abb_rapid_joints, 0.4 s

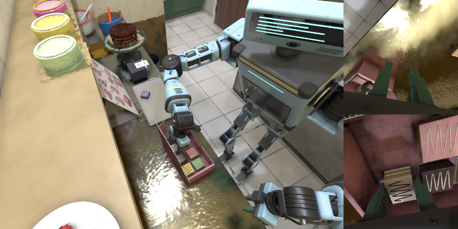R joints 105 26 -92 94 69 -81 76, 549 -103 854, 20 -2 -98, 11 99 0, 40. L joints 127 63 -103 108 102 -65 -22, 508 274 970, 17 -34 -93, 90 43 0, 30. Torso joints 418. Base. Camera 773 259 1682, -31 -52 -79, -82 57 -6
T_ROB_R: MoveAbsJ [105.2,26.0,-92.2,93.7,69.1,-81.2,76.1], vmax, fine, tool0;
T_ROB_R: g_MoveTo 39.5;
T_ROB_L: MoveAbsJ [127.3,63.5,-102.8,108.4,102.5,-65.5,-22.4], vmax, fine, tool0;
T_ROB_L: g_MoveTo 29.5;
Set_torso [418.3];
Set_base [0.0,0.0,0.0];

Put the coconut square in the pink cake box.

T_ROB_R: MoveAbsJ [104.2,25.8,-92.6,93.2,68.0,-80.3,76.1], vmax, fine, tool0;
T_ROB_R: g_MoveTo 51.5;
Set_base [-0.1,0.0,0.0];
